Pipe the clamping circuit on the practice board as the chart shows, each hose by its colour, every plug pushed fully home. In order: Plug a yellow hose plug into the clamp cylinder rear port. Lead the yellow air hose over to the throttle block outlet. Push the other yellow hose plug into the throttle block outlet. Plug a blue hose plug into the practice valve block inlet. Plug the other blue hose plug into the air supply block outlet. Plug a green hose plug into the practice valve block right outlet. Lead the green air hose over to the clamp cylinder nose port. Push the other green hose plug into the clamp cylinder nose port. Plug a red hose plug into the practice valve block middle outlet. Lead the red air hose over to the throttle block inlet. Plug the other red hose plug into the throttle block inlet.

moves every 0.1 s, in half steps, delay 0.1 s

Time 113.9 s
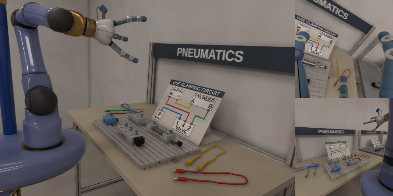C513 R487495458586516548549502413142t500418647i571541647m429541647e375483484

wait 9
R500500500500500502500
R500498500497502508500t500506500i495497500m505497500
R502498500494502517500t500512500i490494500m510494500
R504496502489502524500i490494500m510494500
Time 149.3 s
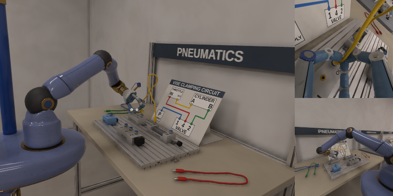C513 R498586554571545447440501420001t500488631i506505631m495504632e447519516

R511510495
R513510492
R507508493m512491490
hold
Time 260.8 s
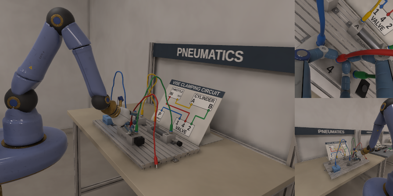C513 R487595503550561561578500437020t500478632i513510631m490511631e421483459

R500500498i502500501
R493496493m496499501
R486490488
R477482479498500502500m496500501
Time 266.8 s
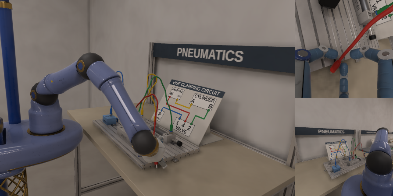C513 R516605454523556580597476490026t500479632i519511633m482510633e452520445

hold
R500500500
hold
Rt500503500i498498500m503499500
R500498498t500505500i496497500m504498500
R498496496i496497500m504498500
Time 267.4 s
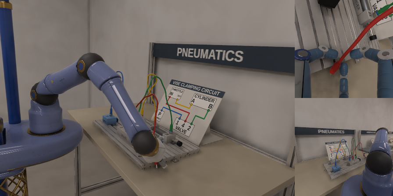C513 R516606455523556579597476490026t500479632i518511633m482510633e452520445

R498496496t500504500i495498500m504497500
Rt500504500i495498500m504497500
R500498498t500504500i495498500m504497500
Rt500504500i496497500m505497500
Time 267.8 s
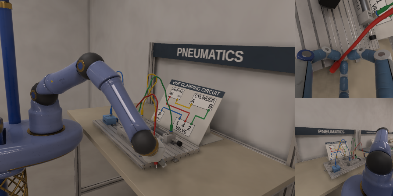C513 R515605454523556579597476490015t500485633i513508633m487508633e452520445

Rt500504500i496497500m505497500
Rt500505499i495497499m505497499
Rt500500499i494496499m505496499
Ri498499498m506496498
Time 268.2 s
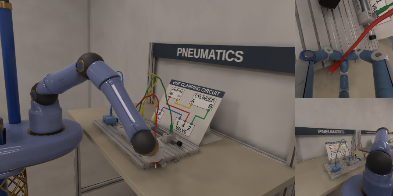C513 R515605454523556579597476490008t500487634i511507634m491506634e452520445

Rm506495498
Rm506496498
Rm505496498
Ri499499499m502498498
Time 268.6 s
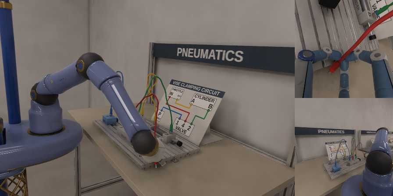C513 R515605454523556579597476490005t500485633i509506633m495504634e452520445

Rt500504498i495496497m505496495
Rt500506497i493495495m507495493
hold
hold
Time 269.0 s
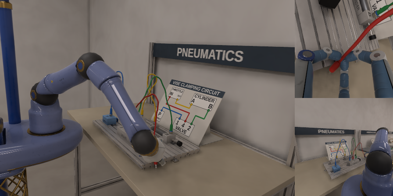C513 R515605454523556579597476490003t500486632i508505632m495504633e452520445

hold
hold
hold
hold
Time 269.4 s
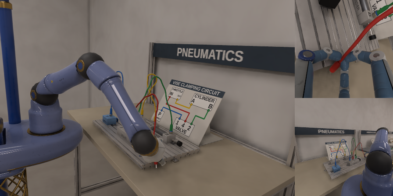C513 R515605454523556579597476490003t500486632i507505632m496504633e452520445

hold
hold
hold
hold
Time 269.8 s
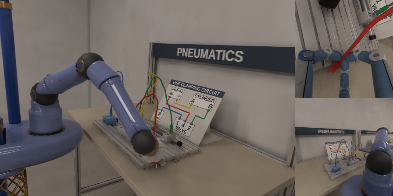C513 R515605454523556579597476490003t500487632i507505632m496504633e452520445

hold
hold
hold
hold
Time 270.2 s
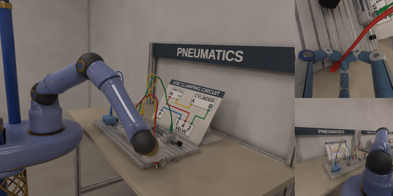C513 R515605454523556579597476490003t500487632i507505632m496504633e452520445

hold
R498486502
R498468502
R497450504498500498500
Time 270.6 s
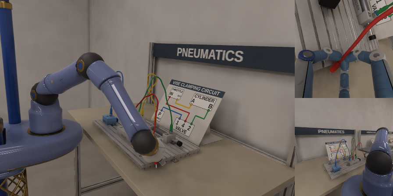C513 R515604454523556579597476490003t500487632i507505632m496504633e452520445

R497438506496496497500
R499422510493492493500
R501406512488490487500
R501390512484486482500
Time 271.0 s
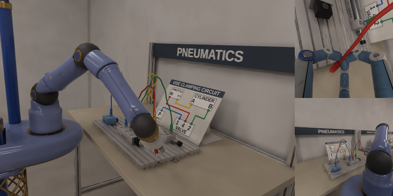C513 R515592455522558578596473493003t500487632i507505632m496504633e448511449

R504376514477480477500
R506372517472472471500t500505497i494496496m507494494
R507370521470468467500i495496496
R505376522468466466500
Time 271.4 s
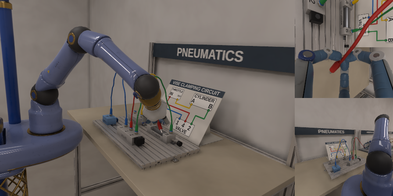C513 R516567458523567571590458511003t500487632i507505632m496504633e440497457

R505382524468466466500
R505392528468464466500m506495495
R504398532468462466500
R500408536468462468500
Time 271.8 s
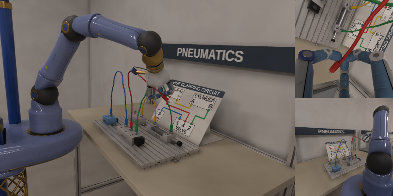C513 R517543462524577559570444544002t500486632i507505632m496504633e432488466

R497416541466462470500
R498426547466462470500
R496434549466460472500
R494444551467460474500m507494494
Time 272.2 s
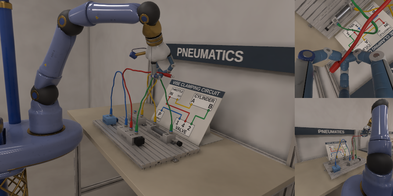C513 R516525470528584547541446573003t500486632i507505632m496504633e425482473

R494452549469462478500t500506497i493495495m508494493
R496462547472466481500t500505497i495496496m506495494
R495472543476472485500m506495495
R494478537480476488500
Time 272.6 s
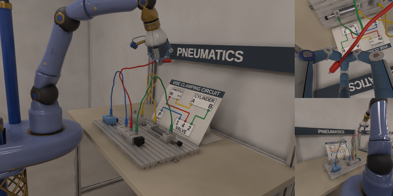C513 R515515480531588535510460591002t500487632i507505632m496504633e420479479

R495484529485482492500t500505498
R498490516491490495500
R501498506496496498500
R500500500
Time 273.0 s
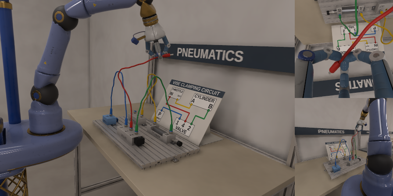C513 R515512486533590529495471596002t500486632i507505632m496504633e417478482

hold
hold
R498500514496492498500
R494500531490484499500
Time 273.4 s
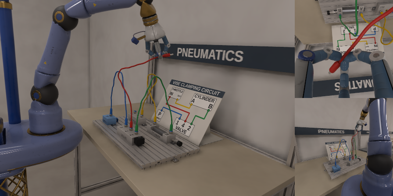C513 R515512486533590529495472596002t500486632i507505632m496504633e417478482

R491498545484476498500
R490498552482472498500
R487498560479466496500
R484500568475462497500
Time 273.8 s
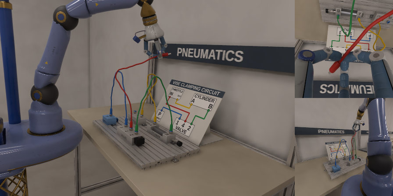C513 R513512496529593524477483596002t500486632i507505632m496504633e417478485

R481500575473458497500
R479502579471456497500
R479504577471454497500
R477506575471454495500
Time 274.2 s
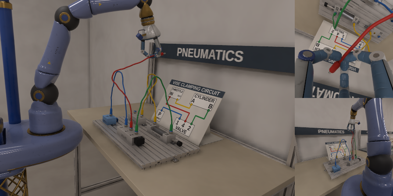C513 R509512511526596513448502586002t500486632i507505632m496504633e416477489

R477508573471454495500
R475510574469454496500
R474512572469456498500
R474514568469456498500
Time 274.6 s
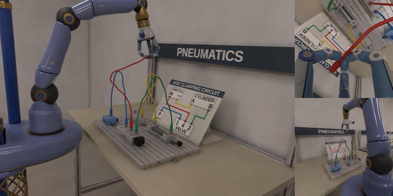C513 R504514526526597501424520561002t500486632i507505632m496504633e416477494

R474516566469456498500
R473520564468456498500m507495495
R475524563466458498500
R475528559466458498500
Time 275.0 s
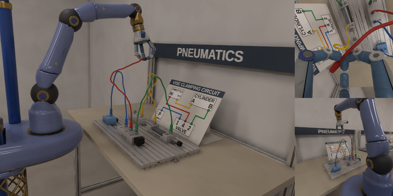C513 R499518539529595487409532528002t500486632i507505632m496504633e416478500

R475534557466460498500t500505497
R476540555464460500500
R478546555462462501500
R480554553460464503500
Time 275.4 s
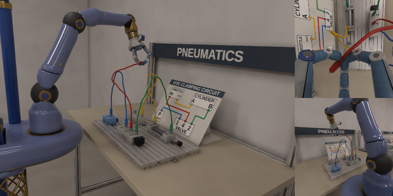C513 R494525551536589473407535492002t500486633i507505632m496504633e418480506

R481564547458466503500
R485572542456468501500
R486582538454470501500
R490592533454474501500
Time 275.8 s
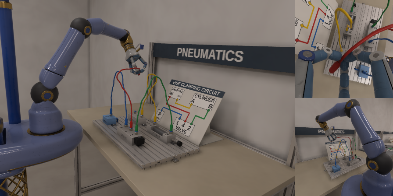C513 R491539560543579455412525460002t500486633i507505632m496504633e422485516

R495602525452480500500
R498608516451482498500
R499604512459486497500
R499594506467490496500
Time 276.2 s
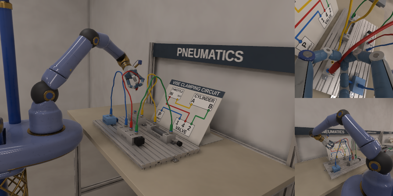C513 R490560564550560438419508442002t500486633i507505632m496504633e428495530

R500582502475494495500
R500568502483498496500
R500554500489500495500
R500540500494498497500
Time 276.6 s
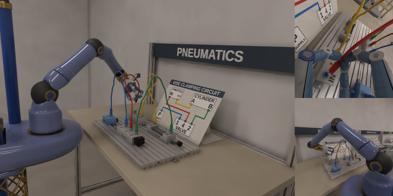C513 R490576565554548430421500439002t500486633i507505632m496504633e432506541

R500522500
hold
hold
hold
R500506496
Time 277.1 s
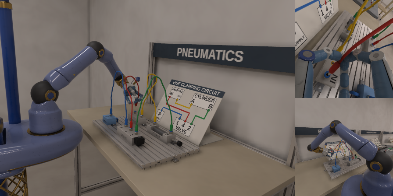C513 R490580565555545430422500438002t500486633i507505632m496504633e432509543

R499514494
R500518496
R500516498
R500510498
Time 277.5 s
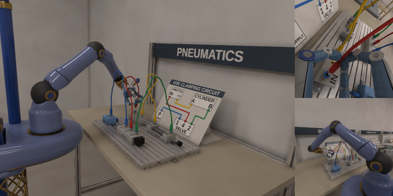C513 R490582564555546430422500438002t500486633i507505632m496504633e433510544

hold
R500500500
hold
hold
hold
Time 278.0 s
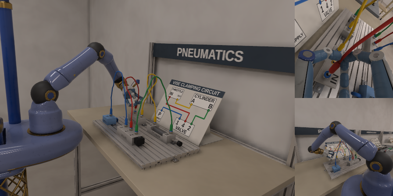C513 R490584564555546430422500438002t500486633i507505632m496504633e433510544

R500504500
R500508500
R500512500
R500512500
R500512502
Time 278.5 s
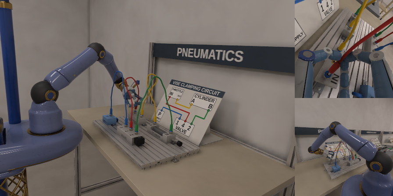C513 R490585564555546430422500438002t500486633i507505632m496504633e433511544

R498508504
R495502509
R490500515t500506497i494496495m508494494
R486500522t500507496i492495494m509493493
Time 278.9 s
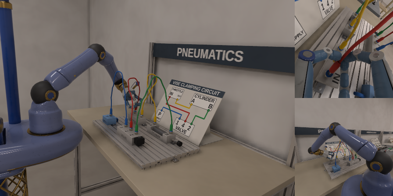C513 R490586565555546430421500438002t500486633i507505632m496504633e433512545

R487500524500500500500t500508495i491494493m510493491
R486504522t500509494i490493492m511492490
R490506515t500510494i489493491m513492489
R491508507t500500501i497498501m500499500
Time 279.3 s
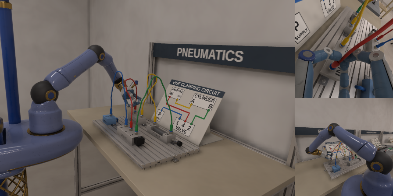C513 R488586569555546430421500438001t500487632i507504632m496503632e432514548

R494510501
R500512498i496498501
R504514498i495498499
Ri494497499
